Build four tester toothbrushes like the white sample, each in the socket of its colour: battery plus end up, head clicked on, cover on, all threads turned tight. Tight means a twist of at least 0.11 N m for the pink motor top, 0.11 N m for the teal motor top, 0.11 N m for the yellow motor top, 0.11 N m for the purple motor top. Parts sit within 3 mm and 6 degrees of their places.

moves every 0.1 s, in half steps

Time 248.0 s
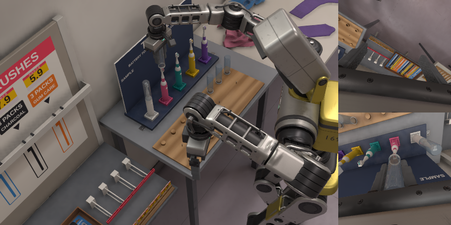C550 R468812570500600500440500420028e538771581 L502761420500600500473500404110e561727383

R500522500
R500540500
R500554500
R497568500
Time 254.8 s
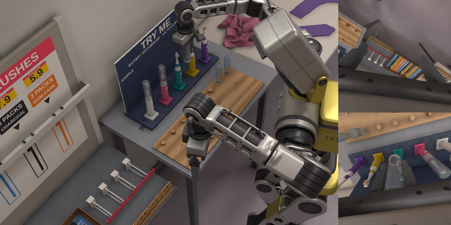C550 R492818585500600500440500420028e561775603 L502761420500600500473500404110e561727383

R449454525
R462476522
R476494516
R489500509
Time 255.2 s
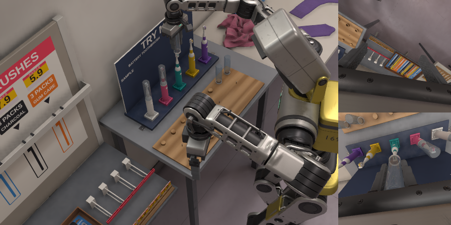C550 R483811589500600500440500420028e553772597 L502761420500600500473500404110e561727383

R496502505
hold
hold
R502510501
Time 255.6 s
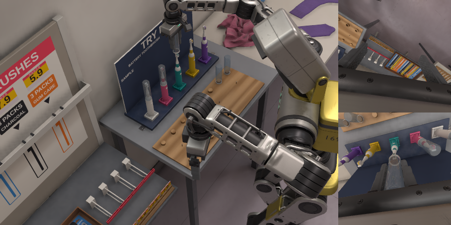C550 R483812590500600500440500420028e553772597 L502761420500600500473500404110e561727383

R502522501
R502540501
R500554500
R499568502
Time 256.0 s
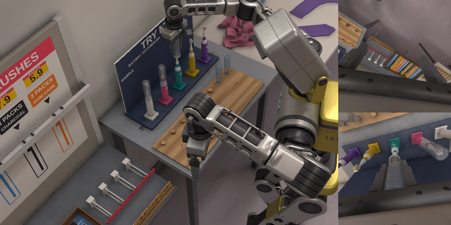C550 R483820590500600500440500420028e554776598 L502761420500600500473500404110e561727383

R496574502e505524504
R496566502
R499550502
R500534500
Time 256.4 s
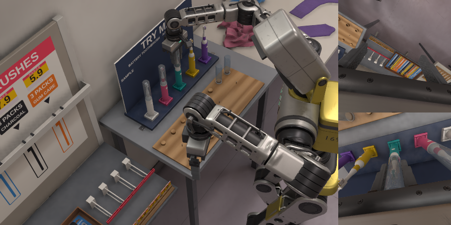C550 R482834590500600500440500420028e554782599 L502761420500600500473500404110e561727383

R500524500
R500516500
R500512500
hold
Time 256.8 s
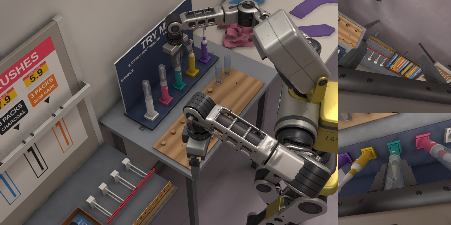C550 R482838590500600500440500420028e554783599 L502761420500600500473500404110e561727383

hold
hold
R500500500500500500516
hold
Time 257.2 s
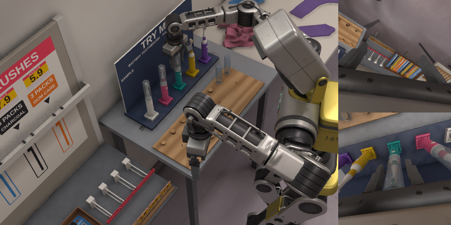C550 R482838590500600500440500420044e554783599 L502761420500600500473500404110e561727383

hold
hold
hold
hold
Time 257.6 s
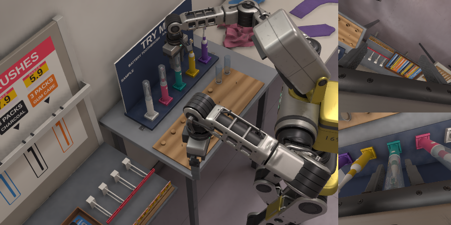C550 R482838590500600500440500420044e554783599 L502761420500600500473500404110e561727383

R507500495
R516500490
R534502485
R551502481
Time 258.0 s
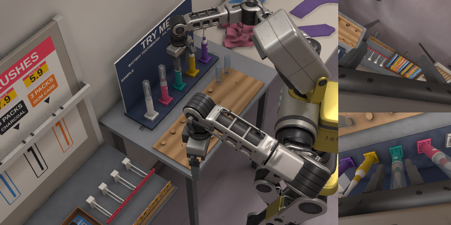C550 R488839588500600500440500420044e557784601 L502761420500600500473500404110e561727383

R570504487
R583506496
R590508510e580496536
R591510521
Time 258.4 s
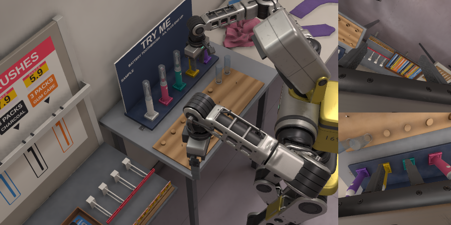C550 R506840588500600500440500420044e573784609 L502761420500600500473500404110e561727383

R590514528
R584518531
R569518528
R553518522
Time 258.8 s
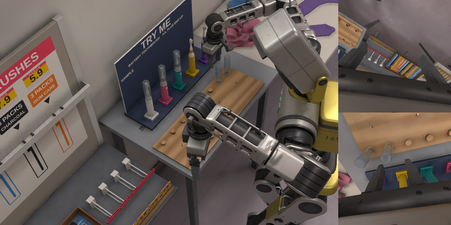C550 R523844594500600500440500420044e591785613 L502761420500600500473500404110e561727383

R532518515
R516514509
R507508504
hold
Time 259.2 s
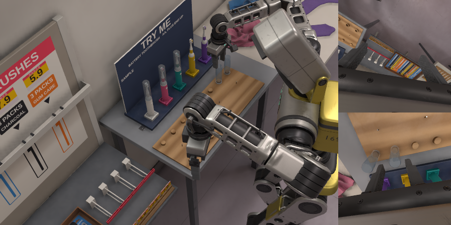C550 R527846596500600500440500420044e597785613 L502761420500600500473500404110e561727383

hold
hold
R498510499
R498524499
R500544500
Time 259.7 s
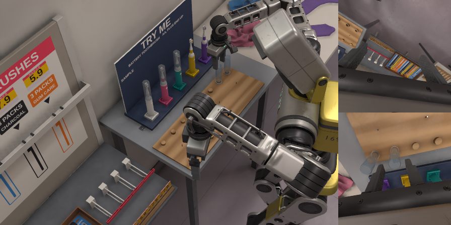C550 R527849596500600500440500420044e596786613 L502761420500600500473500404110e561727383

R500562500
R500570500
R500568500
R500550500
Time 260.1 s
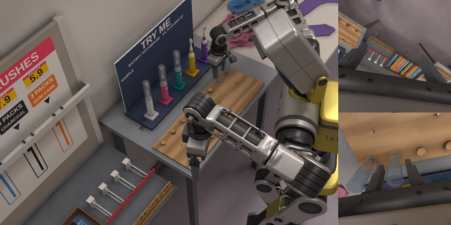C550 R527863596500600500440500420044e594789613 L502761420500600500473500404110e561727383

R500530500
R498514499
R500504500
hold
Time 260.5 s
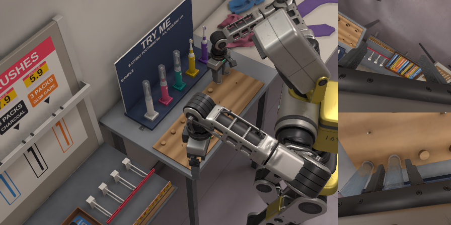C550 R526868596500600500440500420044e593790613 L502761420500600500473500404110e561727383

R500498500500500500482
hold
R500500500
hold
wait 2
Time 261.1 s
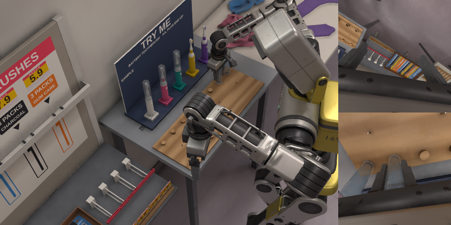C550 R527868596500600500440500420028e593790613 L502761420500600500473500404110e561727383

R500490500
R500476500
R499454502
R496434502e509480502
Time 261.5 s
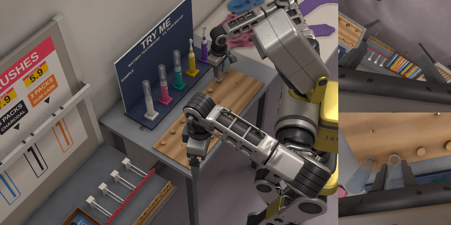C550 R526860596500600500440500420028e594789613 L502761420500600500473500404110e561727383

R486416507e503474503
R477404511
R467402516500500500500
R459406520
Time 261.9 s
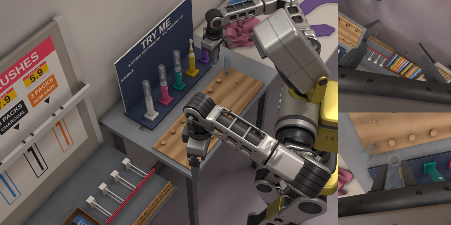C550 R521839599500600500440500420028e592784613 L502761420500600500473500404110e561727383

R455408521
R449410525
R445416529
R442422529e438466483
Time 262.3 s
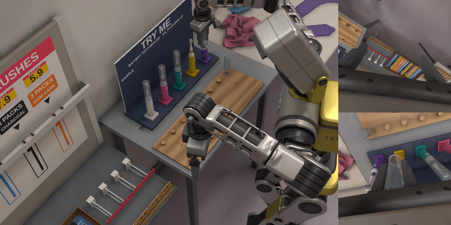C550 R509819605500600499440500420028e581779611 L502761420500600500473500404110e561727383

R444438528
R448456526
R460480521
R474496515
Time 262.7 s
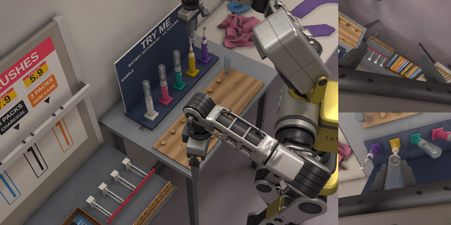C550 R499811610500600500440500420028e570774607 L502761420500600500473500404110e561727383

R489502506
R497502500
hold
hold
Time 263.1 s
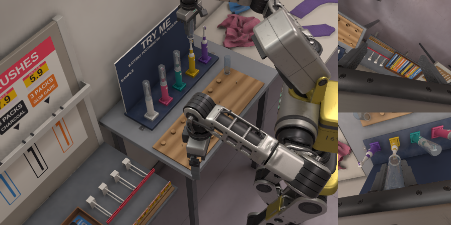C550 R498812610500600500440500420028e568774606 L502761420500600500473500404110e561727383

R500510500
R500524500
R500540500
R500554500
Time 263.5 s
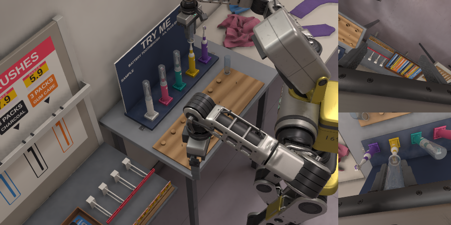C550 R498818610500600500440500420028e569776607 L502761420500600500473500404110e561727383

R499568502
R497574503
R499566502
R500550500
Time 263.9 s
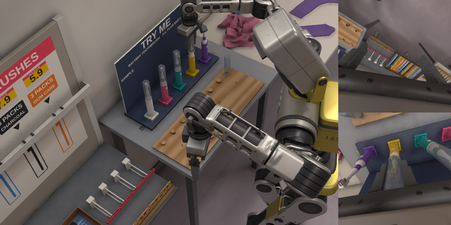C550 R498833610500600500440500420028e570782608 L502761420500600500473500404110e561727383

R500534500
R500524500
R500516500
R500512500
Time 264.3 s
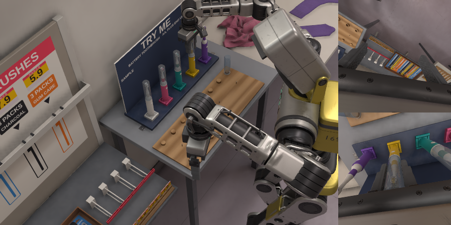C550 R498838610500600500440500420028e570784608 L502761420500600500473500404110e561727383

hold
hold
R500500500500500500516
hold
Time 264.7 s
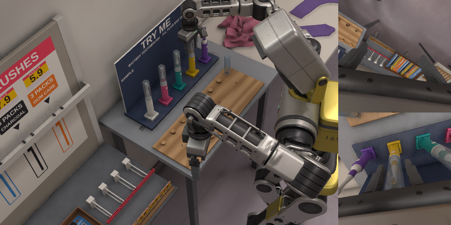C550 R498839610500600500440500420044e570785608 L502761420500600500473500404110e561727383

hold
R500500500
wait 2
R508500494e505492504
R519500487
R537502482
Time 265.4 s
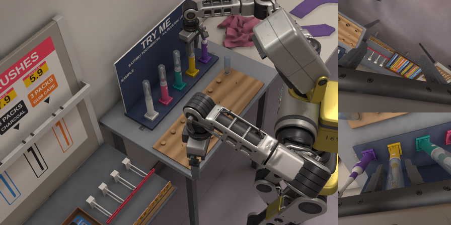C550 R500838609500600500440500420044e572784609 L502761420500600500473500404110e561727383

R557504478
R577506482
R593510491
R600512505
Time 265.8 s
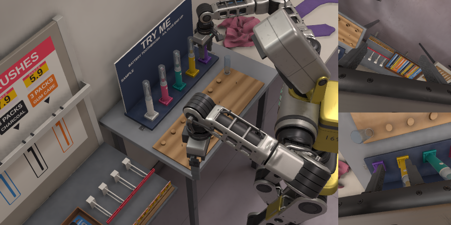C550 R516840605499600500440500420044e588784613 L502761420500600500473500404110e561727383

R596516515
R583520517
R565520517
R540518511
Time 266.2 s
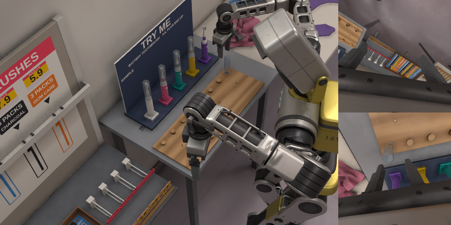C550 R534844609499600500440500420044e606784613 L502761420500600500473500404110e561727383

R520516507
R507510504
hold
R500500500
hold
R500502500
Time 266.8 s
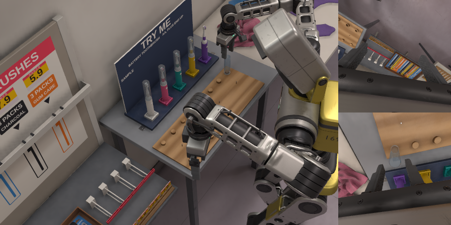C550 R537846610500600500440500420044e609784613 L502761420500600500473500404110e561727383

R498510499
R500524497
R501544498
R500562500
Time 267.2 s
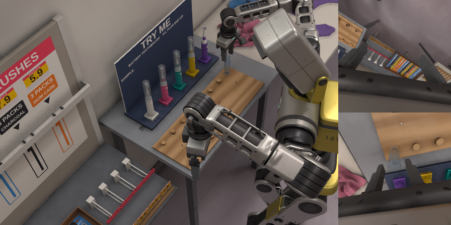C550 R537852609500600500440500420044e608785613 L502761420500600500473500404110e561727383

R499570502
R500568500
R500550500
R500530500
